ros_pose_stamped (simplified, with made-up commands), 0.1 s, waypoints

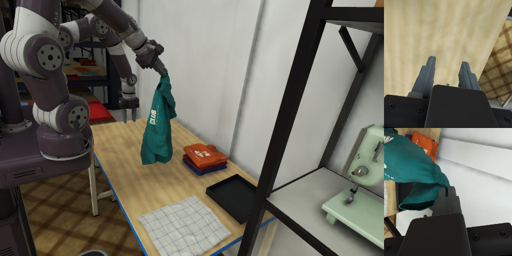R 442 -22 535, 72 14 -68, 58 40 71, 2. L 405 259 217, 1 0 -100, -100 0 -1, 40. Base. Camera 8 -829 711, 55 73 -41, 82 -56 11
right_pose: {position: {x: 0.4417, y: -0.0216, z: 0.5354}, orientation: {x: 0.475, y: 0.783, z: 0.272, w: 0.297}}
right_gripper: {position: 0.0022}
left_pose: {position: {x: 0.4051, y: 0.2586, z: 0.2171}, orientation: {x: -0.706, y: 0.708, z: -0.003, w: 0.002}}
left_gripper: {position: 0.0399}
base: {forward: 0.0000, left: 0.0000, turn_left: 0.000}

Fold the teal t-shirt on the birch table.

right_pose: {position: {x: 0.4389, y: -0.0221, z: 0.5314}, orientation: {x: 0.365, y: 0.839, z: 0.230, w: 0.332}}
right_gripper: {position: 0.0002}
left_pose: {position: {x: 0.4053, y: 0.2589, z: 0.2170}, orientation: {x: -0.706, y: 0.708, z: -0.006, w: -0.004}}
